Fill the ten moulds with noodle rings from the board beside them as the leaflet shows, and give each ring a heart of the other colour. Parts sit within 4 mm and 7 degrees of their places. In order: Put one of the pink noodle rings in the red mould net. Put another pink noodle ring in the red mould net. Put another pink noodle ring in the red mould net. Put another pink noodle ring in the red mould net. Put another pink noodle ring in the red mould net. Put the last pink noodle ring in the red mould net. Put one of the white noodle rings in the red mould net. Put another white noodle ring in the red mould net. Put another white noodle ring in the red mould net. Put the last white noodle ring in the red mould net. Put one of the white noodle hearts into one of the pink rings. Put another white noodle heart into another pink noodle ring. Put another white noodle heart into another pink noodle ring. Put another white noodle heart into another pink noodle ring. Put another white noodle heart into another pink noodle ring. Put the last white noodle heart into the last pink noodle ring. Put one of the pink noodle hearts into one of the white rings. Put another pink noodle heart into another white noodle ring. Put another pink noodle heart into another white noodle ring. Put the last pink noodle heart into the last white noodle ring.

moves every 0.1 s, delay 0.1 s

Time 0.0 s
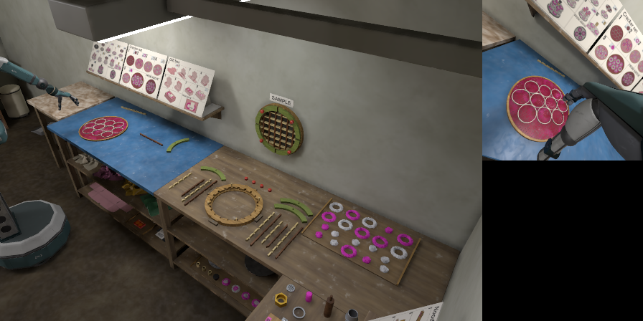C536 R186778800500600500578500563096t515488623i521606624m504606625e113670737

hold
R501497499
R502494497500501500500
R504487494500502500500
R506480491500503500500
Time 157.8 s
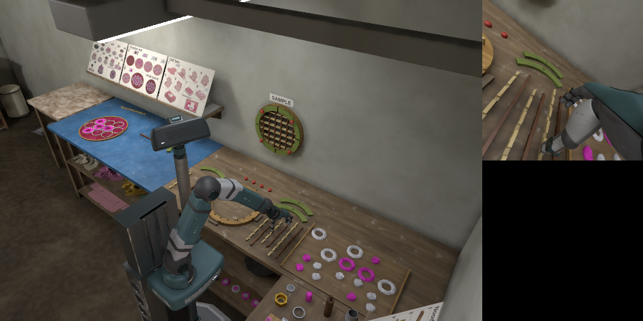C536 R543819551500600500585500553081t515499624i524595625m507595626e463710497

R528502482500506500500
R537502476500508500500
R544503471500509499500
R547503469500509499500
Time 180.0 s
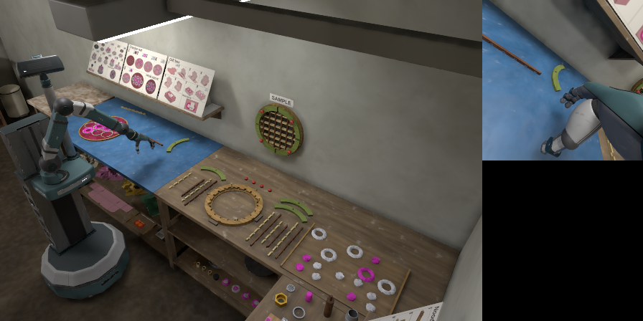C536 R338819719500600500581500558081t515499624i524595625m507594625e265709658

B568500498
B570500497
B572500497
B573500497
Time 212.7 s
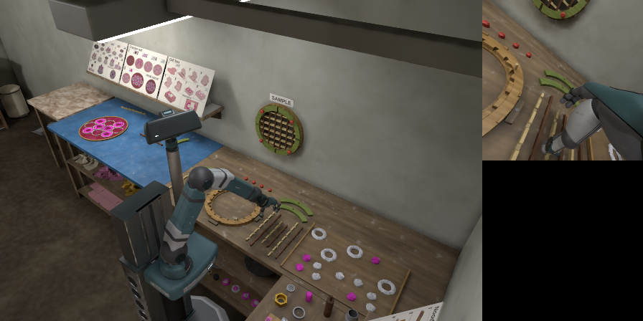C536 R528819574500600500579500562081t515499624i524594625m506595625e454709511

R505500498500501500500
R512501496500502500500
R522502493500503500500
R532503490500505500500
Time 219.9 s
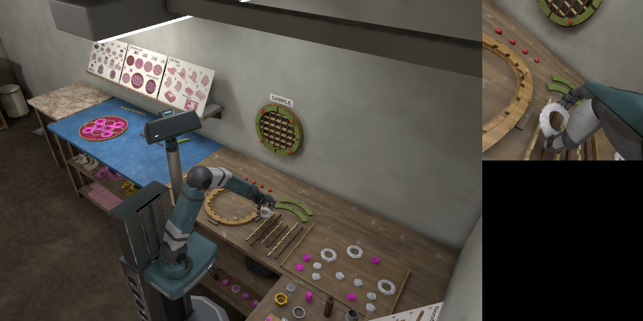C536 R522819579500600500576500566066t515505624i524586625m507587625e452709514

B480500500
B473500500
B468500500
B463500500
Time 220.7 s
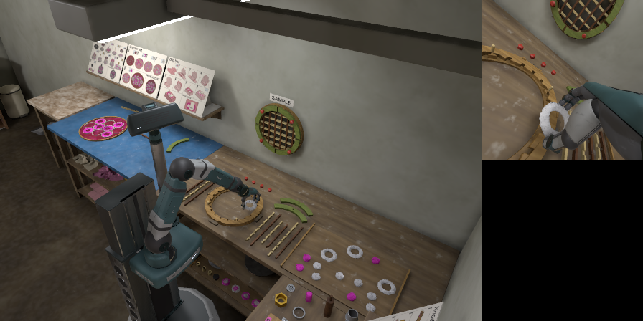C536 R497819598500600500576500565066t516505624i524586625m506587625e427709532

B440500500
B437500500
B434500499
B432500499
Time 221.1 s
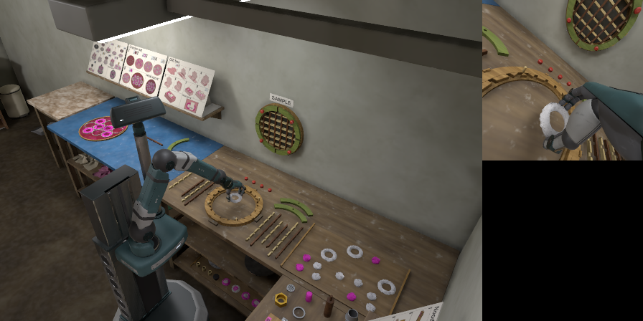C536 R478819612500600500576500565066t515505624i524586625m506587625e405709548

B429500499
B428500499
B427500499
B426500500
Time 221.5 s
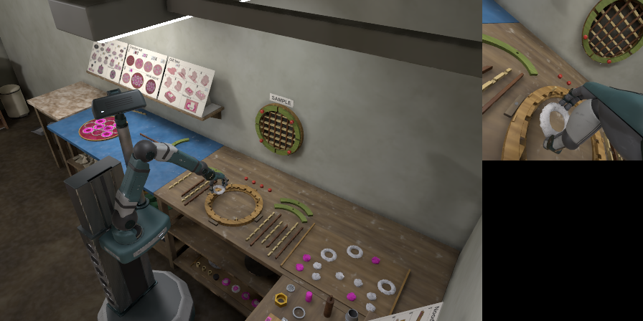C536 R450819632500600500576500565066t515505624i524586625m506587625e379709566

B426500500
B427500499
B428500499
B429500499
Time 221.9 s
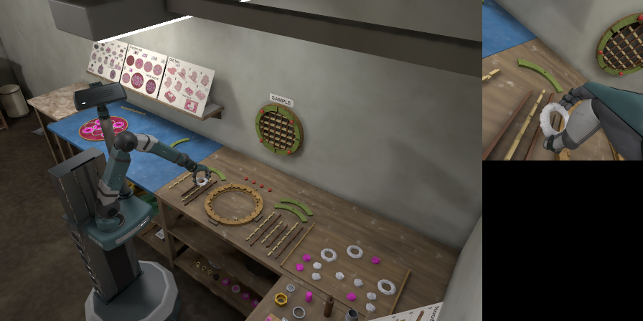C536 R427819648500600500576500565066t515505624i524586625m506587625e354709585

B431500499
B434500499
B437500500
B440500500
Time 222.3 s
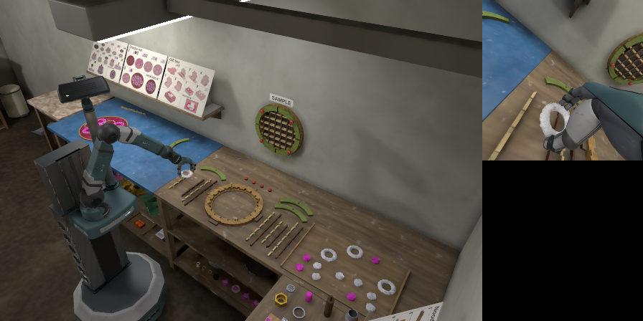C536 R403819666500600500576500565066t515505624i524586625m506587625e330709602

B443500500
B447500499
B452500499
B458500500
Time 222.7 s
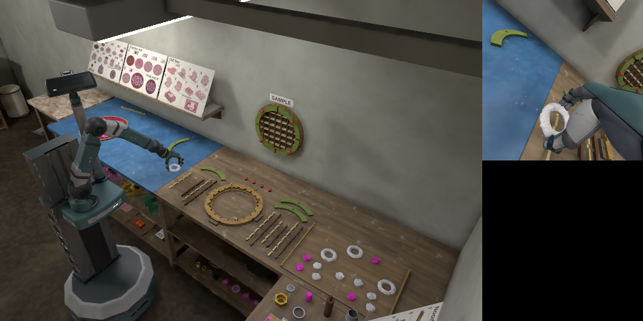C536 R384819680500600500576500565066t515505624i524586625m506587625e311709616

B463500500
B467500500
B473500500
B479500500
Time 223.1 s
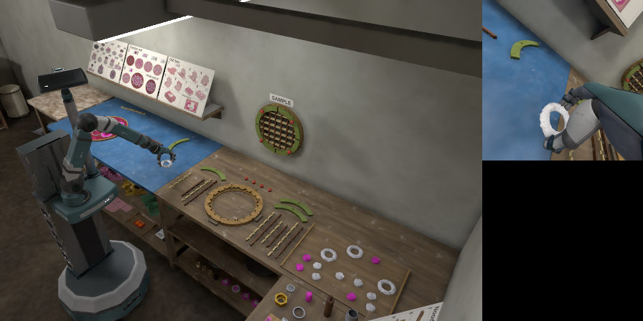C536 R371819689500600500576500565066t515505624i524586625m506587625e300709624

B485500500
B491500500
B496500500
B496500500
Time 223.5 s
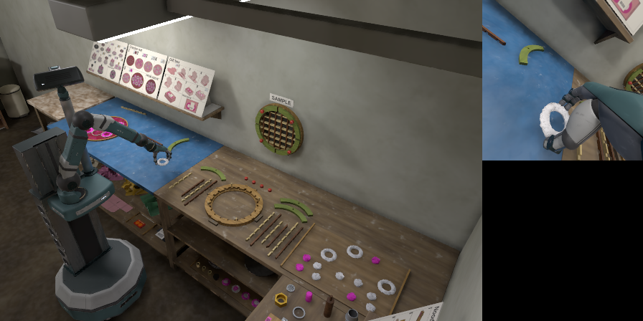C536 R367819693500600500576500565066t515505624i524586625m506587625e296709627

B491500500
B485500500
B479500500
B474500499
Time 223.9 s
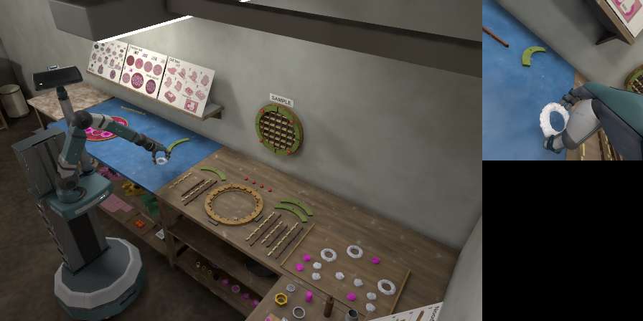C536 R362819696500600500576500565066t515505624i524586625m506587625e291709631

B468500499
B462500499
B457500499
B452500499
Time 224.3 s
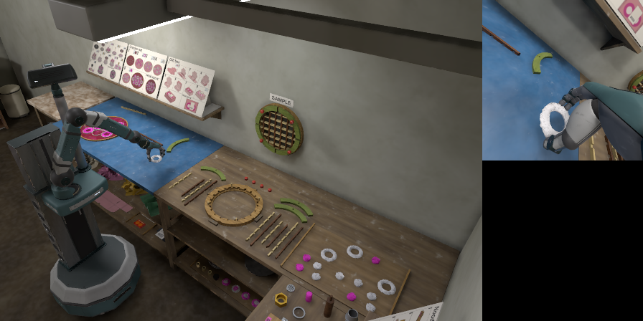C536 R351819704500600500576500565066t515505624i524586625m506587625e279709640

B448500499
B443500499
B440500499
B437500499
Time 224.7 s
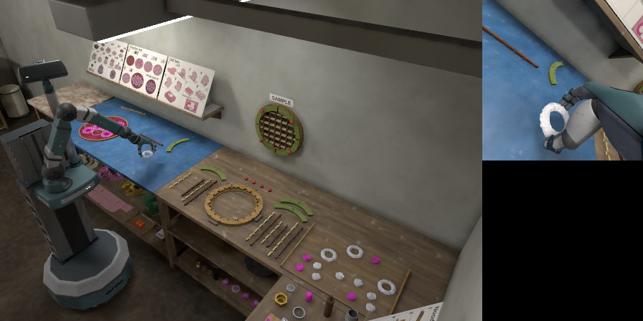C536 R333819718500600500576500564066t515505624i524586625m506587625e259709654

B434500499
B431500499
B429500499
B428500499
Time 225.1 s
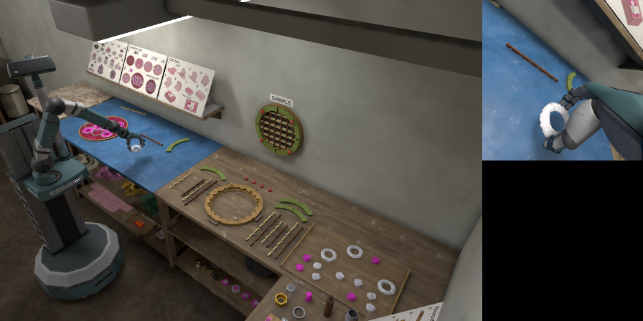C536 R307819737500600500577500564066t515505624i524586625m506587625e235709672

B426500499
B426500499
B426500499
B427500499
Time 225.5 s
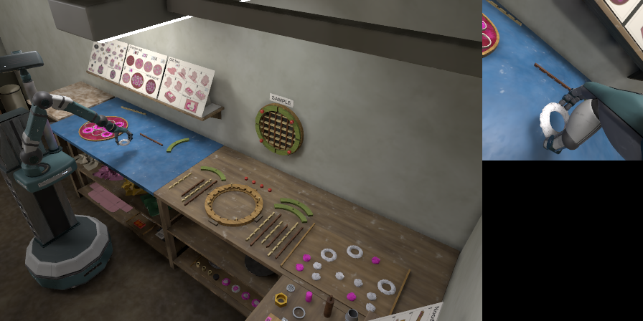C536 R284819754500600500577500564066t515505624i524586625m506587625e210709691

B428500499
B429500499
B431500499
B434500499
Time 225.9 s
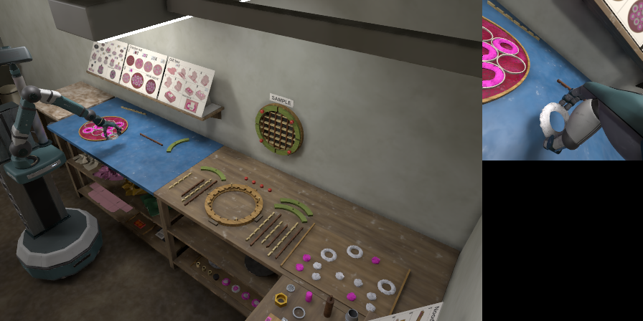C536 R259819772500600500577500564066t515505624i524586625m506587625e185709710

B436500499
B439500499
B444500499
B448500499
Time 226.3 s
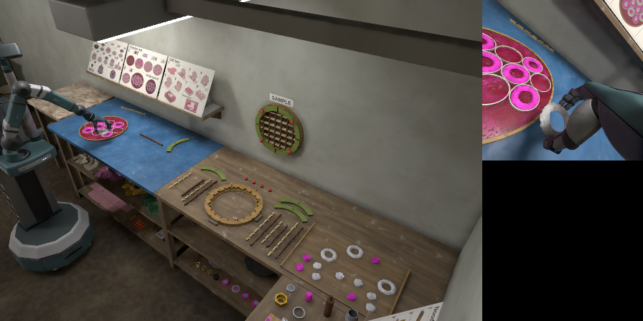C536 R238819789500600500577500564066t515505624i524586625m506587625e164709726

B452500499
B457500500
B462500500
B468500500
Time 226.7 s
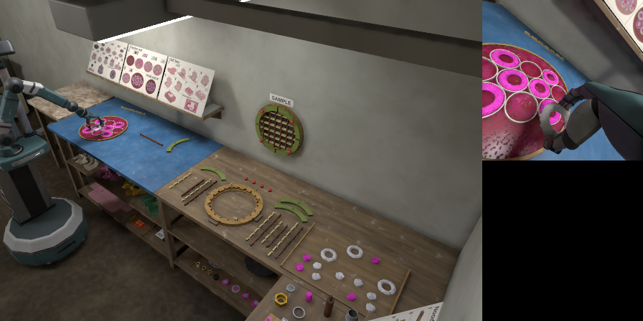C536 R221819802500600500577500563066t515505624i524586625m506587625e149709737

B473500499
Rt502511500m500495499 B479500500
B485500500
B491500500
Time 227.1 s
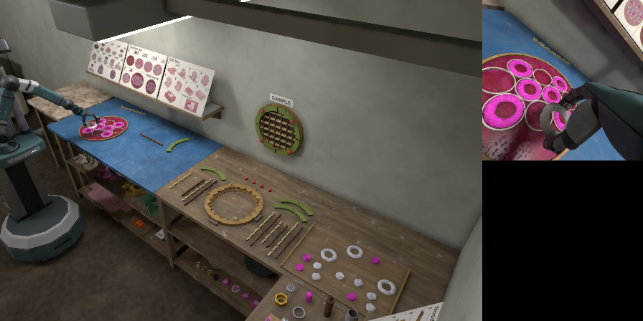C536 R214819807500600500577500563066t515505624i524586625m506587625e141709743

hold
hold
R500500500
R497501505500499500500
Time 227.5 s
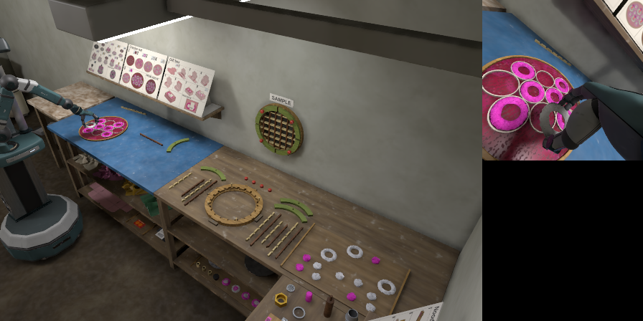C536 R213819808500600500577500563066t516505624i524586625m506586625e141709744

R494502511500497500500t500511500
R491503520500495500500
R486505529500493500500
R481507538500492500500
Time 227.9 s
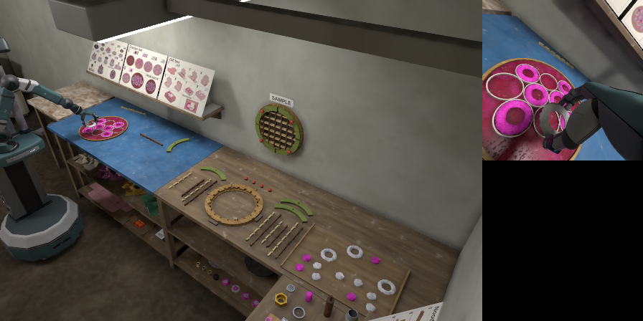C536 R210820814500600500574500567066t516505624i524586625m506586625e141711747

R478508545501491500500
R477509547500490500500
R477510545500491500500
R480510538501493500500
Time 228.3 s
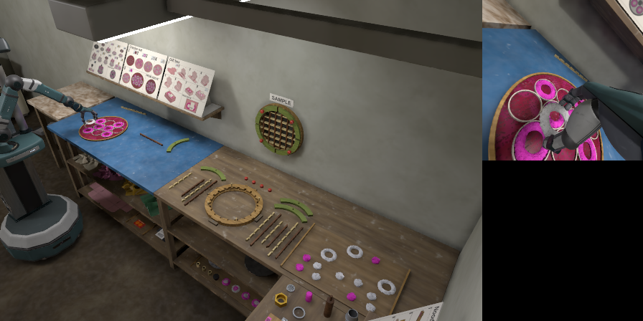C536 R200824832500600499564501577066t516505624i524586625m506586625e141716757

R484510530501495500500
R490509520501496500500t499511500
R494508511
hold
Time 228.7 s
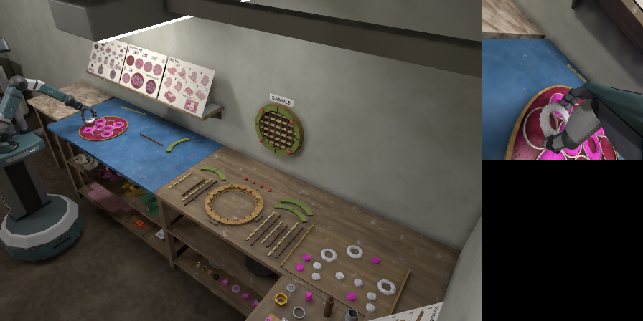C536 R195828843500600500558500581066t515505624i524586625m506587625e142719763

R498501501
hold
hold
R499505498
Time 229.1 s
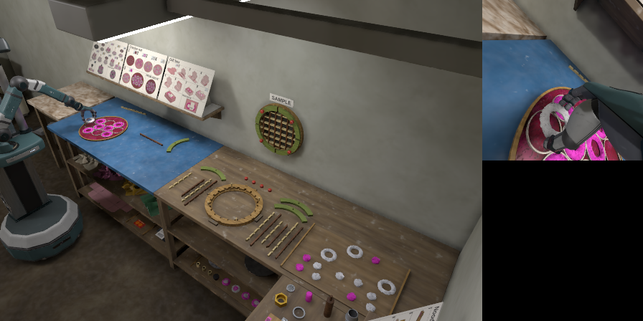C536 R194829844500600500558500582066t514505624i524586625m506587625e142720763

R498509497
R498512497
R498512497
R498511498
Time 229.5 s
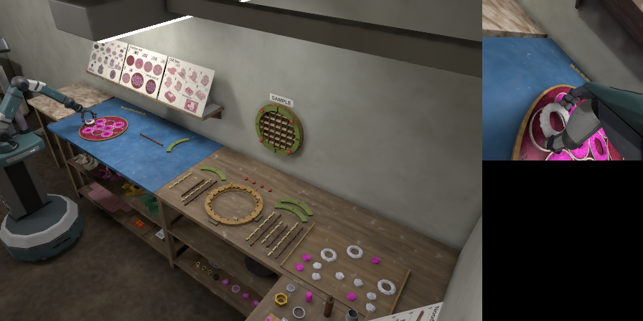C536 R193833843500600500558500582066t514505624i524586625m506587625e142721764

R499508499
R500505500
R500502500
hold
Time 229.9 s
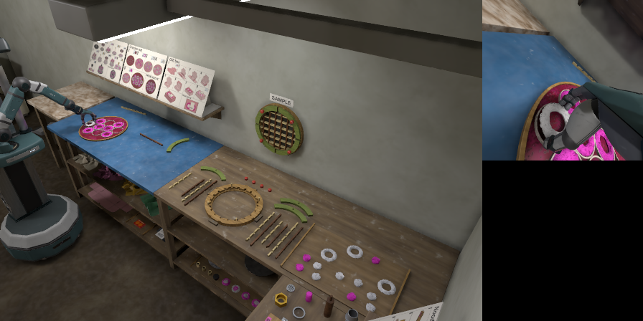C536 R193836843500600500558500582066t514505624i524586625m506587625e143722765

hold
Rt501508500i500495500m500497500
R500498500t500503500i500498500m500499500
R500496500t500499500i500501500m500501500
R500495500t500497500i500503500m500503500
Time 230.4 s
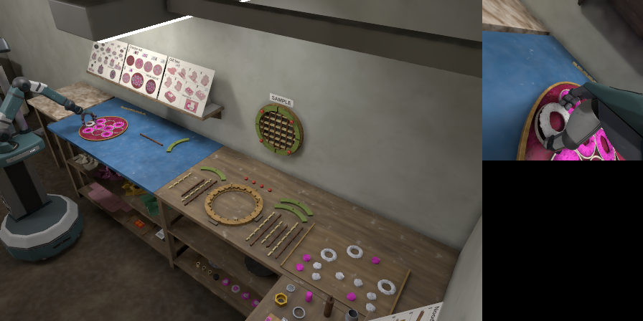C536 R193836843500600500558500582068t514504624i524586625m506587625e143722765

R500492499t500495500i500505500m500505500
R500489499t500494500i500508500m500507500
R502482496t501497500i500506500m500505500
R505475492500501500500i500503500
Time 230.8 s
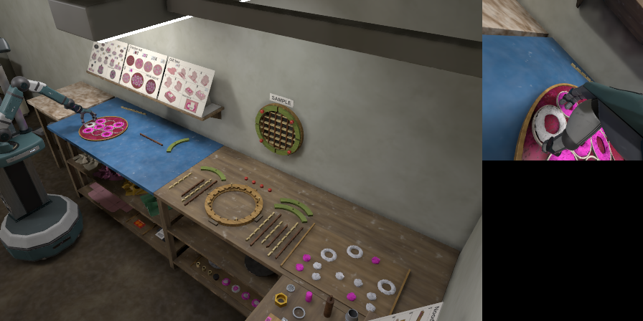C536 R193832842500600500558500581080t514499624i524593625m507593625e141719763

R511473481500504500500
R517476470500506500500t500501500
R523483462500508500500
R525489458500509500500
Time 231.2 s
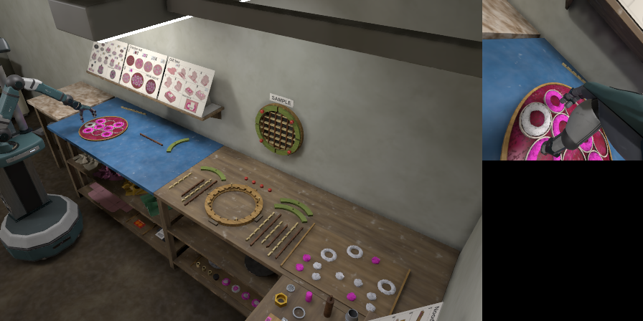C536 R200820831500600500565499576081t515499624i524595625m507594625e140713753

R526494456499510500500
R527497455499510500500
R528499455499510500500
R527500455500510500500
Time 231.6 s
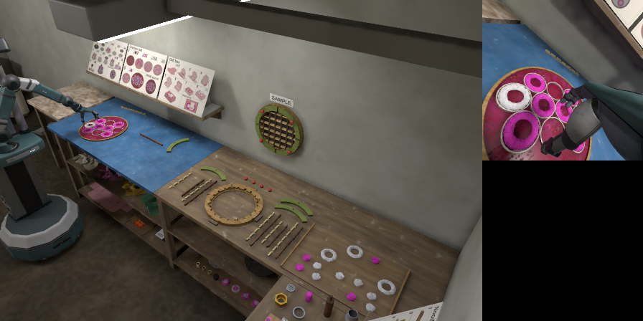C536 R210819815500600500574500567081t515499624i524595625m507594625e141710746

R526500457500510500500
R524500460499509500500
R520500467499507500500
R516500473500506500500
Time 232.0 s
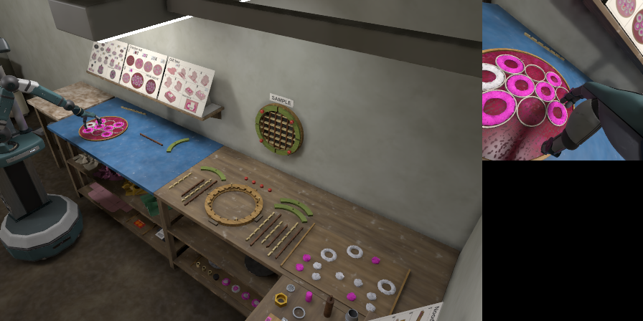C536 R222819797500600500583500555081t515499624i524595625m507594625e143710740

R511500481500504500500
R507500487500503500500
R504500493
hold
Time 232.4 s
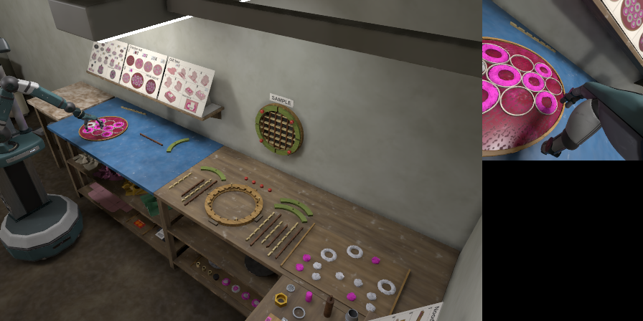C536 R225819791500600500586500551081t515499624i524595625m507594625e144709739

hold
hold
B501500500
B505500500
B511500500
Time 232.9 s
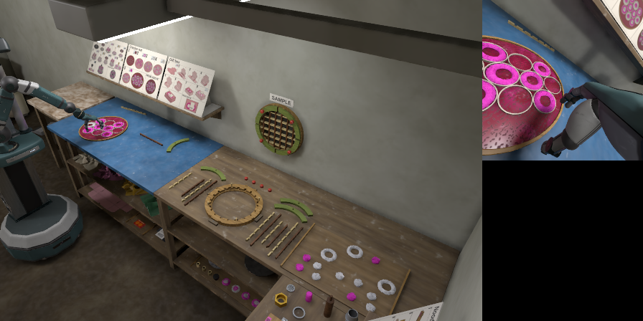C536 R225819791500600500586500551081t515499624i524595625m507594625e145709738

R501500499 B518500499
B524500499
B530500500
B536500500
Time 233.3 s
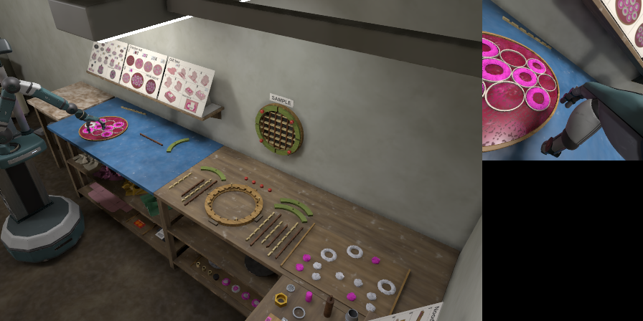C536 R232819785500600500586500551081t515499624i524595625m507594625e153709732

B541500500
B546500500
B551500500
B555500500
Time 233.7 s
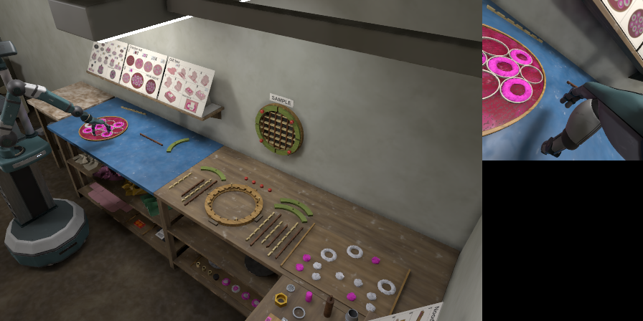C536 R249819772500600500586500551081t515499624i524595625m507594625e168709720

B559500500
B563500500
B566500500
B568500499
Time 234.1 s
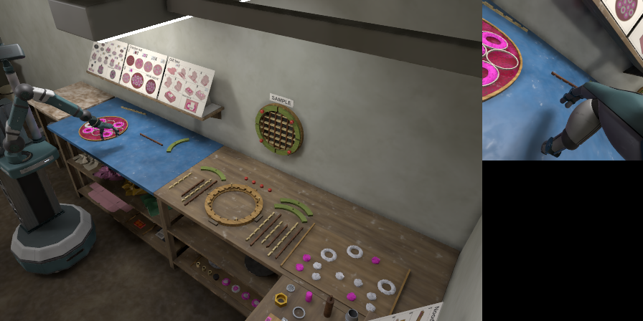C536 R268819758500600500586500551081t515499624i524595625m507594625e190709703

B570500499
B572500499
B573500500
B574500500
